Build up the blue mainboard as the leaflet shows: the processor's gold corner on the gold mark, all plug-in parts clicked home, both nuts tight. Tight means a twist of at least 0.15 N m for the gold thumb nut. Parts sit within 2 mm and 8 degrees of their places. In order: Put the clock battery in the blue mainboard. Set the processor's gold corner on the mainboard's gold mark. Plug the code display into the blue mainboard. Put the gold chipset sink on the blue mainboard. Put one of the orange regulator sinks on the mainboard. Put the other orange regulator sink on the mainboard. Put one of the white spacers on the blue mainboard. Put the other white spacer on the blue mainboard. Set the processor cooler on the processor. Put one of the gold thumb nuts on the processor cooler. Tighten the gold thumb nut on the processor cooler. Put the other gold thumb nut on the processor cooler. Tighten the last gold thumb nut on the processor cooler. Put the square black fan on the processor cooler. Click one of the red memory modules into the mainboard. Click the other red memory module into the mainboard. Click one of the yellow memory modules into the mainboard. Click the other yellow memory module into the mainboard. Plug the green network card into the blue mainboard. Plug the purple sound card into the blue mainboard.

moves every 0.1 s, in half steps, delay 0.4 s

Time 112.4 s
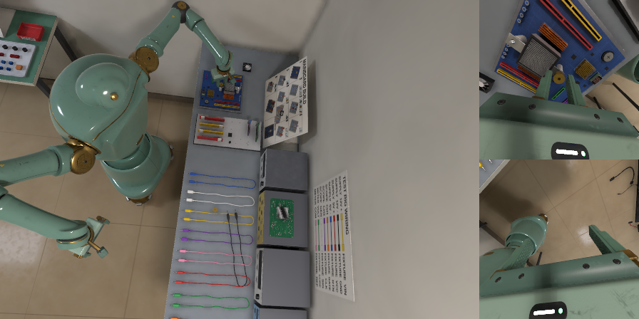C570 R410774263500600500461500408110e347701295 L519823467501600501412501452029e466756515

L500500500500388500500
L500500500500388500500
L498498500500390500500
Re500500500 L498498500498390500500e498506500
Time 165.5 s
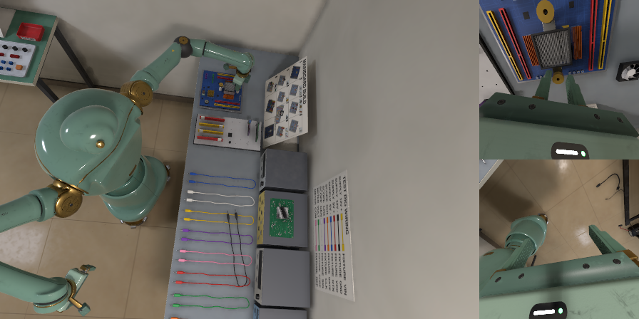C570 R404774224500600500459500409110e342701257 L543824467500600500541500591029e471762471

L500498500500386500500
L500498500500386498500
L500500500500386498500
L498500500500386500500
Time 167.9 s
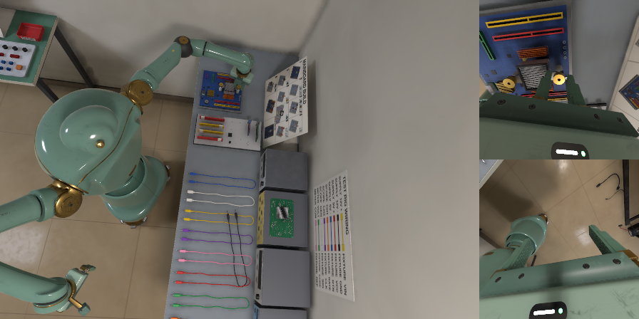C570 R404774224500600500459500409110e342701257 L543824466500600501596500472029e471761471

L498500500500472500500
L498500500500488500500
hold
L500498502
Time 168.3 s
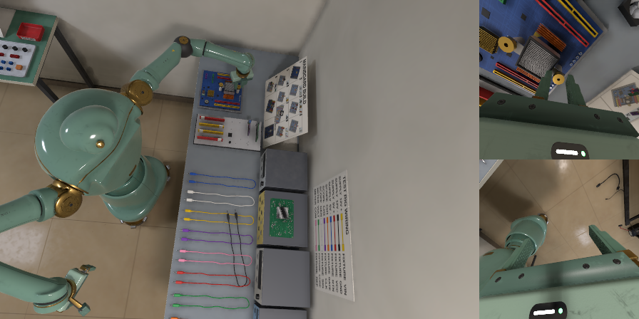C570 R404774224500600500459500409110e342701257 L543824466500600501591500541029e471761471

hold
hold
hold
L500498502500530500500
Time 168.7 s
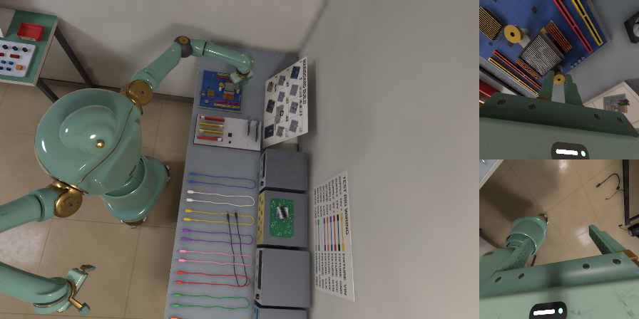C570 R404774224500600500459500409110e342701257 L543824466500600500585500553020e471761471

L500498502500562500500
L500498502500588500500
L500498502500606500500
L500498502500614500500
L500498500500616500500
L500498500500616500500
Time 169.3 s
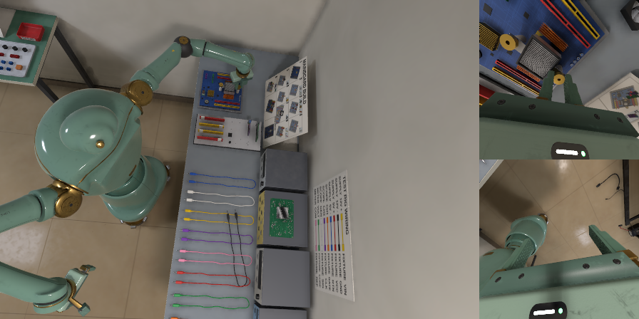C570 R404774224500600500459500409110e342701257 L543824466500600500594500533020e471761471

L498498500500616500500
L498498500500616500500
L498498500500616500500
L498498500500616500500
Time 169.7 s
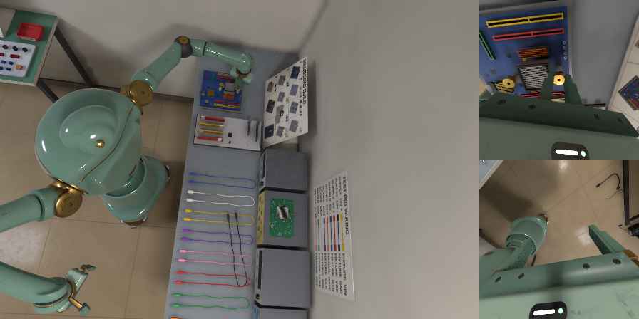C570 R404774224500600500459500409110e342701257 L543824466500600501588500453020e471762471

L496498502500616500500
L496498502500616500500
L496498502502616502500
L496498504502616502500
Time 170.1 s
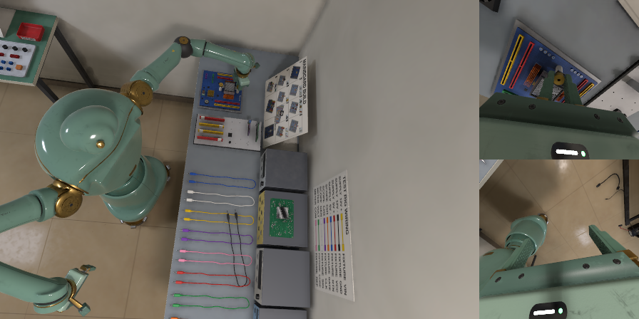C570 R404774224500600500458500409110e342701257 L543824466500600500521500402020e471762471

L498498504502614500500
L498498504502614500500
L498498504502616500500
L499498506502618500500
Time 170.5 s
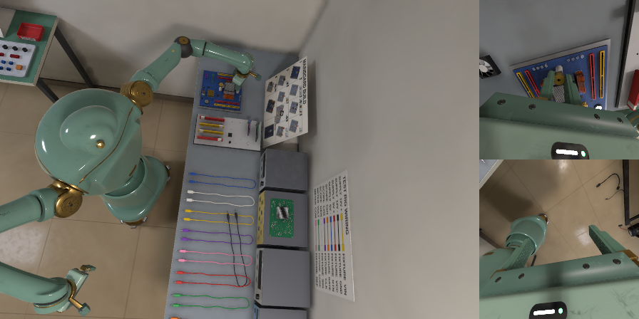C570 R404774224500600500458500409110e342701257 L543824466500600500439500421020e471762471

L499498506502616500500
L501498506502616500500
L501498506502614500500
L501498506502616500500
